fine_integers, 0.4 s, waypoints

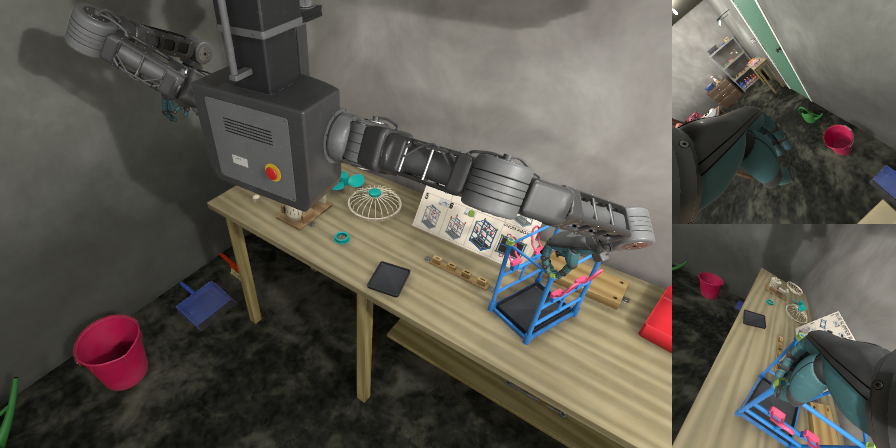R 187 -694 293, -2 0 -100, 41 91 -1, 10, tips 14 35 124, 23 58 125, 7 62 125, -10 42 56. L 113 522 453, -1 1 -100, 95 -30 -1, 26, tips 15 -26 124, 24 -68 126, 6 -67 125, -10 -40 66. Base. Camera -733 -682 1078, 64 44 -63, 55 -84 -3
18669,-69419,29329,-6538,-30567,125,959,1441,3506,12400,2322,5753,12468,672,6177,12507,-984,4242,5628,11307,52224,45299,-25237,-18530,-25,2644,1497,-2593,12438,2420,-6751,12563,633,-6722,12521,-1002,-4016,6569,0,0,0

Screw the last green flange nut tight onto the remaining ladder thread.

18596,-69242,29293,-18800,-25069,28,0,1554,4483,12110,2313,5326,12382,637,5587,12289,-980,4167,5693,11300,52257,45324,-25232,-18528,-17,2682,1511,-2514,12449,2427,-6836,12579,633,-6813,12548,-1004,-4063,6535,17,-5,2
